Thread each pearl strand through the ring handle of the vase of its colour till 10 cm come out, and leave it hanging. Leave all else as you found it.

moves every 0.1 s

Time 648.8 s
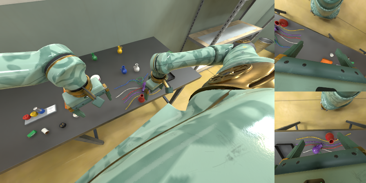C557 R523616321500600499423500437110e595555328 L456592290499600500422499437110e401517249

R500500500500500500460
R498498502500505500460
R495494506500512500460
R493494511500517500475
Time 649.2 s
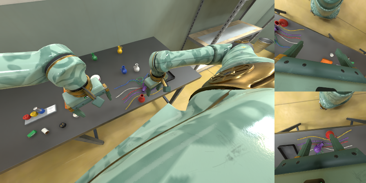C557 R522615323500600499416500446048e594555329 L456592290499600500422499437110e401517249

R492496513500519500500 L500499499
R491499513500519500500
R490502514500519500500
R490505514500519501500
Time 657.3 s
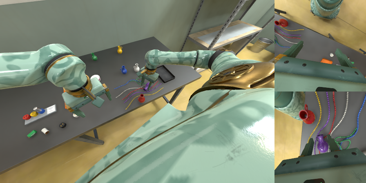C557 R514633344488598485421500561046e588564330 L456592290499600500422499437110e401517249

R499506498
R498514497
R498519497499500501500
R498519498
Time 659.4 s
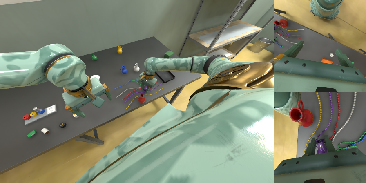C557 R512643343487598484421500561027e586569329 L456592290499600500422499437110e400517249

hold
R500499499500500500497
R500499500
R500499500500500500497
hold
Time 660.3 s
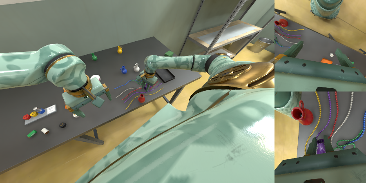C557 R513639344487598484421500562024e586567329 L456592290499600500422499437110e401517249

R503478509
R503477509
R503479509
R503482507
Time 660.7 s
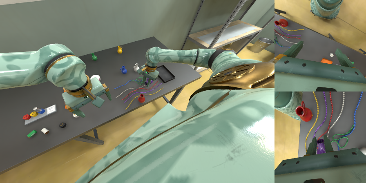C557 R514630348487598485422499562024e588563331 L456592290499600500422499437110e401517249

R502487505
hold
hold
hold
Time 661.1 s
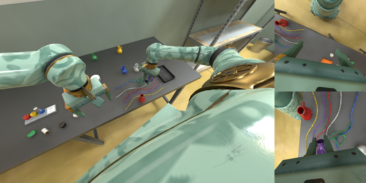C557 R515627350487598484422500562024e588561331 L456592290499600500422499437110e400517249

hold
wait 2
Re499504499
R500499500500499499500e499512496
Re498517494
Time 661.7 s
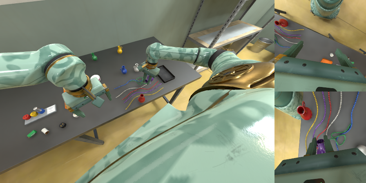C557 R515627350488598484421500561024e588563330 L456591290499600500422499437110e400517249

Re498519492
Re498519492
Re498514494
hold
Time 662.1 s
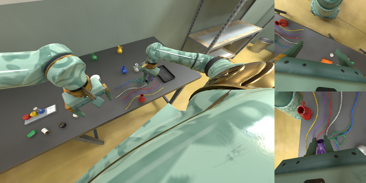C557 R515627350488598484421500562024e587571327 L456591290499600500422499437110e400517249

hold
hold
R500498500500501501490
R500497504497506504490
R501497508493512506490
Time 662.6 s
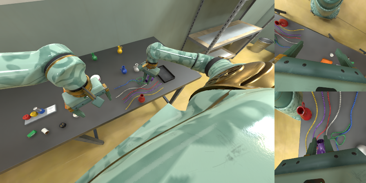C557 R515627350485597483423500564024e588571327 L456591290499600500422499437110e401517249

R502496511492514508500
R502496512492514509500
R502495512493515510500
R501495511493515510500e509500492
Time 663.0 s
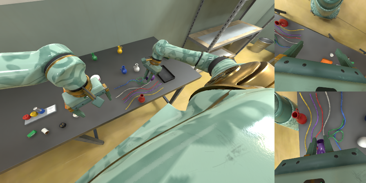C557 R515626355468592476439500579024e591569325 L456591290499600500422499437110e400517249

R502495512494515511500
R502496512494515511500
R502496512495515511500
R501495512496514511500
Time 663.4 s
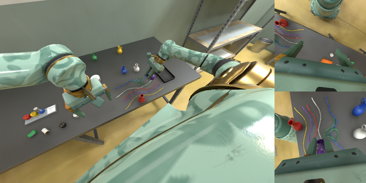C557 R516625360449583477458499591024e594569322 L456592290499600500422499437110e400517249

R501496513496514512500
R501496513496515512500
R502496512497515512500
R502496512498515512500e507513484
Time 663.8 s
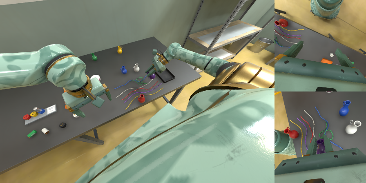C557 R517624365434573485476499597024e598571317 L456592290499600500422499437110e400517249

R502497512499515513500
R502497512500514513500
R502497512500515512500
R502497511500515512500
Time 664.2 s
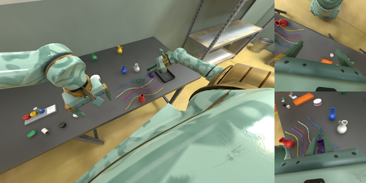C557 R518622371418558502501498600024e600578309 L456591290499600500422499437110e400517249

R502498511501515513500
R502499511502515513500
R502499511503515512500
R502500510503515512500
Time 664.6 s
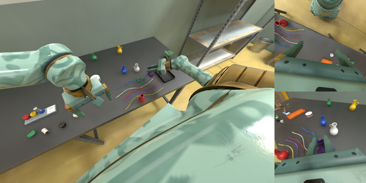C557 R519622376412542522523498597024e598587300 L456591290499600500422499437110e400517249

R502500509504515512500
R503501508505515512500
R503502507505515512500
R503503507505514511500
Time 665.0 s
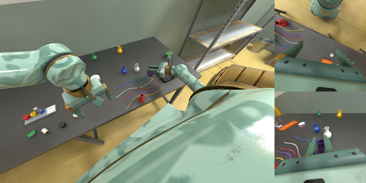C557 R520623380413525544544497590024e591598289 L456591290499600500422499437110e400517249

R502505508505512509500
R502508508505510508500
R502511505
R501511502501502501500
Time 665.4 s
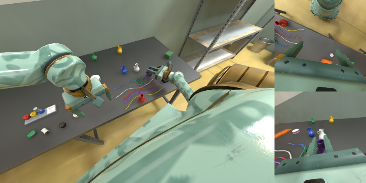C557 R521626383418512556557497582024e581606283 L456591290499600500422499437110e401517249

R500506501
R500502500
R500499499500500500500
hold
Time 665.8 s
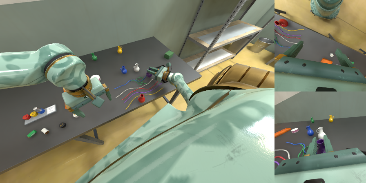C557 R521628383419513557557497582024e580606283 L456591290499600500422499437110e401517249

hold
R501501499
R502502499
R502503498
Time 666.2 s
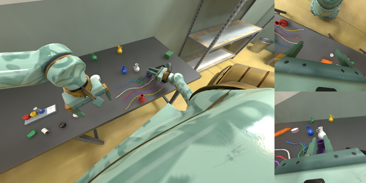C557 R521629382419513557557497582024e580606283 L456591290499600500422499437110e401517249

R502502498
R502501498
hold
hold
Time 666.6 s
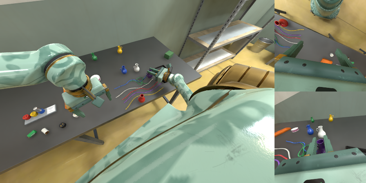C557 R522630382419513557557497582024e580606282 L456591290499600500422499437110e400517249

hold
R500499500500500500530
hold
hold
hold
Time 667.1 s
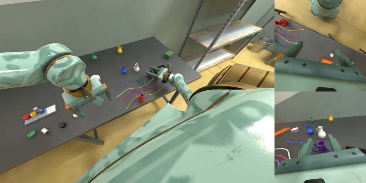C557 R522630382419513557557497582054e580606283 L456591290499600500422499437110e400517249

R504497496500500500468
R512493490
R513490488502499496500
R506490491506498490500
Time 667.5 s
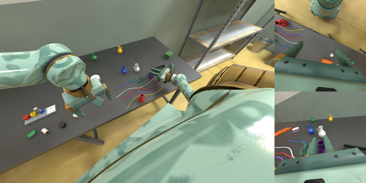C557 R525627379419514557557495582024e584605279 L456591290499600500422499437110e400517249

R499491494509498486500
R495493495510497484500
R494494496509496484500e512491503
R495494496509496484500
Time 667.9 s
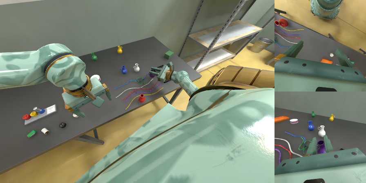C557 R524625377421525556549472583024e590601279 L456591290499600500422499437110e400517249

R495494496509495484500
R494494496509494484500
R494495495509494484500
R494496495509494484500
